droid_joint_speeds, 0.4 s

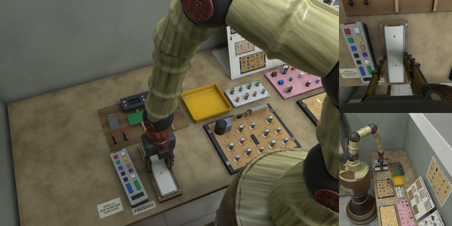R joints 24 17 56 97 0 10 -147, 403 -165 42, 0 0 -100, -83 -56 0, 49. Torso joints 268. Base. Camera 290 287 957, 11 -59 -80, -98 -21 2

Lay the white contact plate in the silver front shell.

[0.01, -0.01, 0.00, 0.01, 0.06, -0.01, -0.06, 0.51, 0.000, 0.000, 0.000, 0.000]
